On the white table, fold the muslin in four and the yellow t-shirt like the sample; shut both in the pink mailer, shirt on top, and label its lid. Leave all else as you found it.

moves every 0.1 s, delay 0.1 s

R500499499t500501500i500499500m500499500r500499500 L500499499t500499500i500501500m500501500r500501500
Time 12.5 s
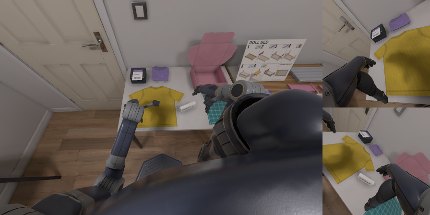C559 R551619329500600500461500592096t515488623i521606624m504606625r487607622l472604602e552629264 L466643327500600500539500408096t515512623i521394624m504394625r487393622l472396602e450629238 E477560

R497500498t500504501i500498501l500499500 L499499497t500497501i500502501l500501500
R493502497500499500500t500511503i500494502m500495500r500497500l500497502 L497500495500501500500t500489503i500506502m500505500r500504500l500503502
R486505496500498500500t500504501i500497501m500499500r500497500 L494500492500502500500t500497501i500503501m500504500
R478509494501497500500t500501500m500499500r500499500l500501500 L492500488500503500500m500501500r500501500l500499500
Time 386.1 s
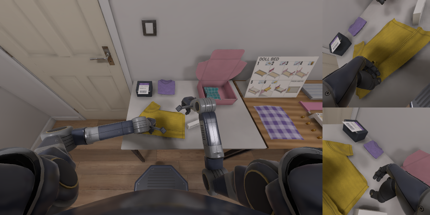C556 R538647345500600500484500599033t515523624i523571625m507571625r490540566l479539559e555631251 L485668319495598480475479405004t515462624i521444625m504444625r487443622l473441609e404604284 E500556

L502500511
L502500514
L503500517
L503500518500499500500
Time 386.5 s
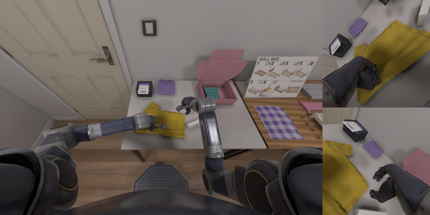C556 R538647345500600500484500599033t515523624i523571625m507571625r490540566l479539559e555631251 L486668324495598480475479405004t515462624i521444625m504444625r487443622l473441609e406603286 E500556

L503500518
L503500519501500500500
L503499519502501500500e506494511
L503499518502502500500
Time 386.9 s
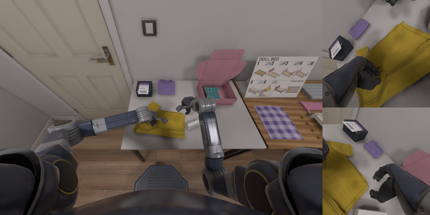C556 R538647345500600500484500599033t515523624i523571625m507571625r490540566l479539559e555631251 L487668333495598480475479405004t515462624i521444625m504444625r487443622l473441609e409602290 E500556

L503499519502502499500t500501500m500499500
L502499517502502499500
L501497516504503499500t500503500i500497500m500497500r500498500l500498500
L500493514505505499500t500502500
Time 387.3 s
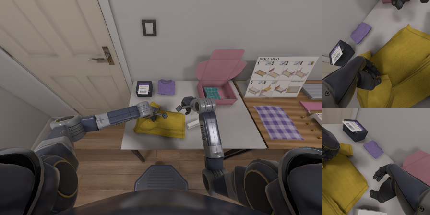C556 R538647345500600500484500599033t515523624i523571625m507571625r490540566l479539559e555631251 L488668341495598483472482406005t515463624i521444625m504443625r487443622l473441609e411600293 E500556

L498488514505506498500t500504500i500496500m500496500r500496500l500496500
L497485513505507498500
L498485513505507498500t500504500i500496500m500496500r500496500l500496500e493488504
L498487514504507498500t500503500r500497500l500497500
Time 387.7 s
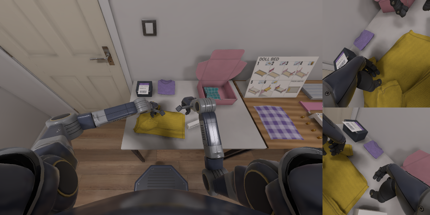C556 R538647345500600500484500599033t515523624i523571625m507571625r490540566l479539559e555631251 L487663348496600491463490408013t515467624i521439625m504439625r487439622l473437609e409598294 E500556

L496489514503507498500t500504500i500496500m500496500r500496500l500496500
L496490515502508499500t500504500i500496500m500496500r500496500l500496500
L495490516502508499500t500504500i500496500m500496500r500496500l500496500
L495490515503508498500t500504500i500496501m500496500r500496500l500496500
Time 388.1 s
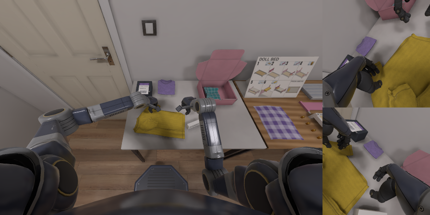C556 R538647345500600500484500599033t515523624i523571625m507571625r490540566l479539559e555631251 L486659355497600495452495412023t515472624i521434625m504434625r487434622l473432609e407592296 E500556

L494491514503507498500t500504500i500496501m500497500r500496500l500496500
L495493512502506499500t500504500i500497500m500497500l500497500
L496495511502505499500i500497500m500497500r500497500l500497500
L498496507501504499500
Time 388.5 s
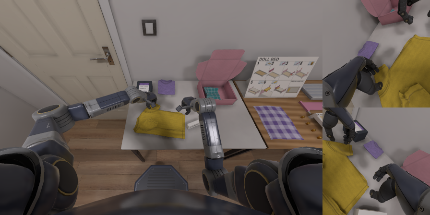C556 R538647345500600500484500599033t515523624i523571625m507571625r490540566l479539559e555631251 L484656361499600499443499418032t515476624i521430625m504430625r487429622l472428609e405588298 E500556

L498497504501502500500i500499500e500494504
hold
hold
hold
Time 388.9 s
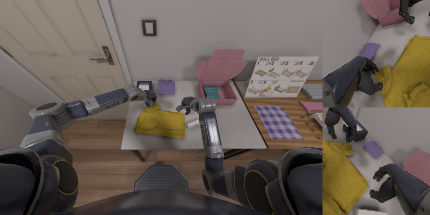C556 R538647345500600500484500599033t515523624i523571625m507571625r490540566l479539559e555631251 L483654363500600500441500419034t515477624i521429625m504428625r487428622l472426609e404586298 E500556

R499502500500501500500 L501501501500501500500
R497506501500502500500 L502503504
R495512502500504500500 L504506507500502500500
R495515503500506501500t500501500 L504509508500503500500
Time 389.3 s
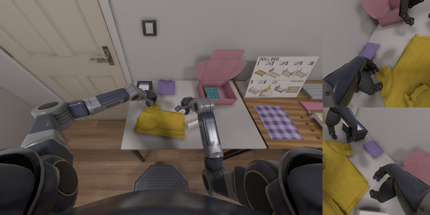C556 R537649346500600500486500599033t515523624i523571625m507571625r490540566l479539559e555631251 L484656365500600500440500420034t515477624i521429625m504428625r487428622l472426609e405586299 E500556

R494517503500506501500t501500500 L504510508500503500500
R494517502501506500500 L503510508500503499500
R496517501501507500500m500499500 L502511506500503499500
R496517501500506500500 L501511505501502500500
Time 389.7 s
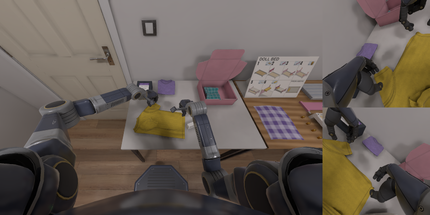C556 R535657347500600500496500600033t515523624i523571625m507571625r490540566l479539559e554631249 L485660368500600500436500423034t515477624i521429625m504428625r487428622l472426609e409587301 E500556

R497518501500505500500 L501512503
R498518500500503500500 L501512503500501500500
R499518499500502500500 L500513502
R499517499500502500500 L500513501e507503502
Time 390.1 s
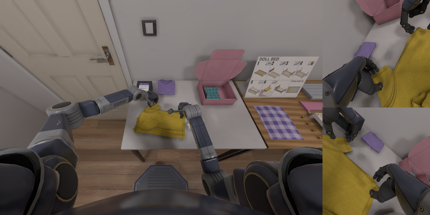C556 R534665348500600500502500600032t515523624i523571625m507570625r490540566l479539559e554631248 L485666370500600500435500424034t515477624i521429625m504428625r487428622l472426609e412589302 E500556

R499513500 L501510500
R499509500501501500500 L500506500
R500504499 L500503499
hold
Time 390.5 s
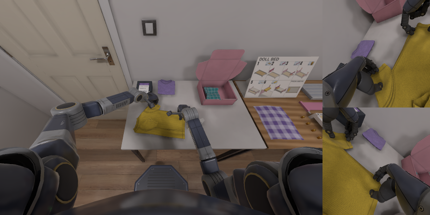C556 R533671348500600500504500600032t515523624i523571625m507570625r490540566l479539559e554631247 L485670371500600500435500424034t515477624i521429625m504428625r487428622l472426609e414591302 E500556

hold
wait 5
R501499499
hold
hold
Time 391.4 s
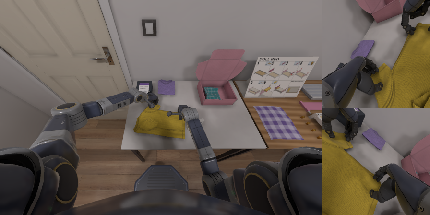C556 R533670348500600500504500600032t515523624i523571625m507570625r490540566l479539559e554631247 L485671371500600500435500424034t515477624i521429625m504428625r487428622l472426609e414591302 E500556

hold
R500500499 L500500499
R500502499 L500501499
R500504499 L501502499
R500504500
R500504500 L500501499
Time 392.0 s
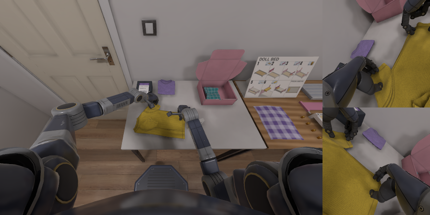C556 R533671348500600500504500600032t515523624i523571625m507570625r490540566l479539559e554631246 L485671371500600500435500424034t515477624i521429625m504428625r487428622l472426609e415591302 E500556

R500505499
Rt500501500 L500502499
Rt500505500i500499500m500498500r500500499
Rt501510498i500497499m500496499r500500497l500500497 L500503499
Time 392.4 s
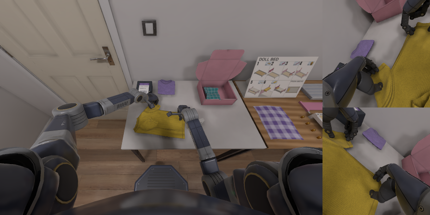C556 R533672348500600501504499600033t515522624i523570625m507570625r490540566l479539559e554631247 L486672371500600500435500424034t515477624i521429625m504428625r487428622l472426609e415592303 E500556

Rt501511498i500496499l501500497 Lt501501500m501500500
Rt501514497i500494499m499494498r500500497 Lt501497500i500501500m500501500r500506500l500506500
R501504497t501510498i499495500r500500497l501501498 L499503498t501490498i500505499m500502499
R500504496t501513496i499492499m500492498l500500498 L498503497t502481496i500509498m500504499
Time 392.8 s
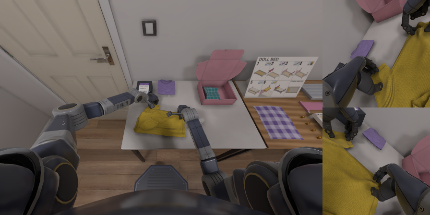C556 R533672349500600501504499600018t516533622i523566624m506565624r490540563l479539556e554631247 L486672372501600500435500424034t515478624i521429625m504429625r487429622l472427609e415592303 E500556

R500504496t501509497r500500497l500500498 Lt503473491i499514496m500507498
R500504495i500495499r500500497l500500498 L498502497t502477491i499513496m500508498r500502500l500502500
R501504495t499501501m500498501l500501498 L498502497t501486495i500509498m500506499r500504500l500503500
R501504495r500501498l500501498 L498501497i500508499m500505500l500504500
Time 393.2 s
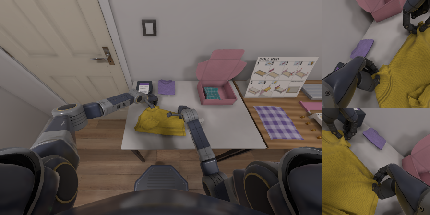C556 R533672348500600501504499600001t517543619i523560623m506559622r490540560l479540554e554631246 L485672371500600500435500424003t517455618i520440622m504436623r487434622l472432609e414592302 E500556

R500504495t499500501i500497500r500501498l500501498 L498502497t501492497r500503500l500504500
R500505495t500503499i500496500m500496499 L498503497t501490496i500510497m500505499r500504500l500504500
Rt500502500r499501499l500501499 L498503496t500492498i500509498m500504500l500503500
R500505495t500508497i499494498m499494498 L498503496t500491497r500503500l500503500
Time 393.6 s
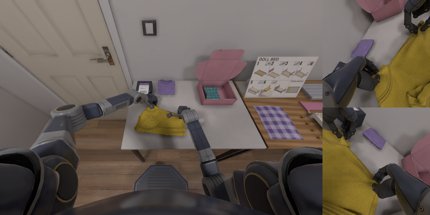C556 R533672347500600502504498600001t517543621i523559624m506558623r490541557l478541551e554631245 L485672370501600500435501424001t517455620i521440624m504439623r487439622l472437609e414592301 E500556

R500506494r500502499 L498504496m501504500r500502500
Rt501514494i499490497m499491497 L498504496t500489495i499512496m501505498r500503500l500503500
R500505495t501515493i499489497m500491496 L498504496i499511497
R500505494t502518491i498488496m500490495 L498504496t501484493i499514495m500506498
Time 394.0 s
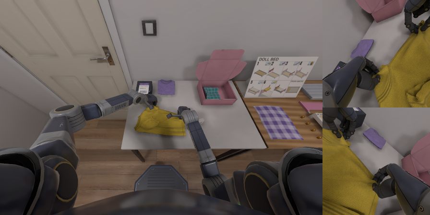C556 R533672346500600502504498600000t517543621i523559624m506556623r490542556l478542551e554631244 L484672370501600501435501424000t517455620i521440624m504441624r487442622l472441609e413593301 E500556

R500506494t502519491i498488496m500489495 L497504496t501483492i500515495
R500506495t502520491i498487496m499489495 L497504496t502482491m500506498
R500506494i498487495 L496504496i500516494m500506498r500501500l500501500
Rt502521490i498486495m499489494 L497504496t501482491m500507498
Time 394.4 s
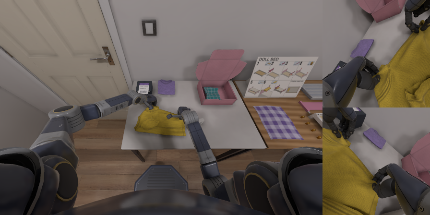C556 R533672346500600502504498600000t517544621i523558624m507555624r490543556l478542551e554631244 L484672369501600501435501424000t517455621i521440625m504442624r487444622l472442609e412593300 E500556

Rm499488494 Li499517494
R500506496 L499503497t501481491r500501500l501501500
R500505496i497485495
Lt501480490i499517494m501507497r500502500l500502500
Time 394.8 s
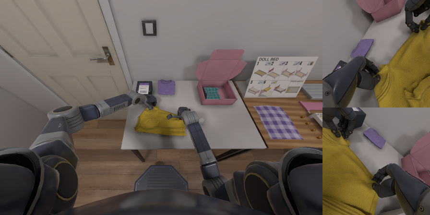C556 R533672345500600502504498600000t517544621i524558625m506555624r490543556l478542551e554631243 L483672369501600500435501424000t518455621i521440625m504443625r487445622l472443609e411593300 E500556

R500505497498500500500 L499504498
Rt502522489m500488494 Li499518493
Ri498485494
Lt501479490
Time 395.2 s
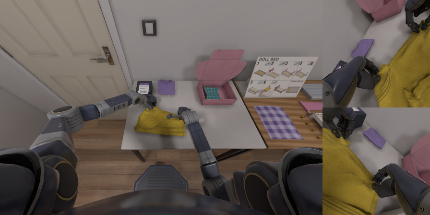C556 R533672345499600501504499600000t517544621i523557625m507554624r490543556l478542551e554631243 L483672369501600501435501424000t518455621i522440625m504443625r487447622l472445609e411593300 E500556

Ri497485494 Lm500507497
Rm497488494
Rt501521491i497487495m497489495 Lt500481491i498517494
Rt501517493i498488496m498491496 L499503498t500485493i498515495m500506498
R501505497t501514494i498489496 L499502498t499487494i498514495m500505498r500501500
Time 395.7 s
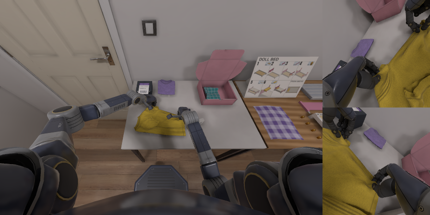C556 R533672345499600501504499600000t517543622i523557625m506554624r490543556l478542551e554631243 L483672369501600501435501424000t518455622i522440626m504443625r487447622l472445609e411593300 E500556

R500504497500500500500t500513495i498490496m500492496 L499500498500499501500t499489495i499513495l500501500
R500503497t500512496i498491497m500492497 L498498498t500490496i500512496m501504498
R500501497500499499500t500511496m499493497 L498495498501499500500t500491496
R500500497501499499500t500510496 L499492498501499499500t499491497
